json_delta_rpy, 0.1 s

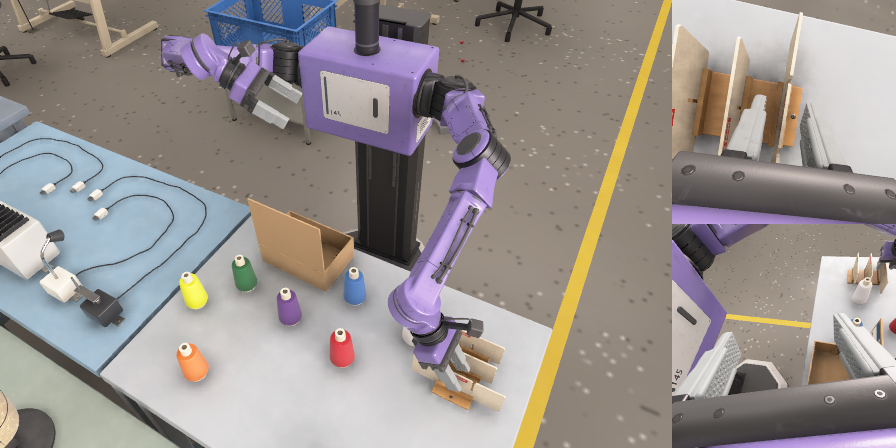R 378 -34 392, -21 83 -52, 96 26 3, 94. L 646 479 70, 2 50 -87, 100 -4 0, 36. Base. Camera 1154 535 1007, -59 -36 -72, -47 88 -5

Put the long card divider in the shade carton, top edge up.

{"left": {"position": {"x": 0.2, "y": 0.5, "z": 0.3}, "grip": 0.00}}
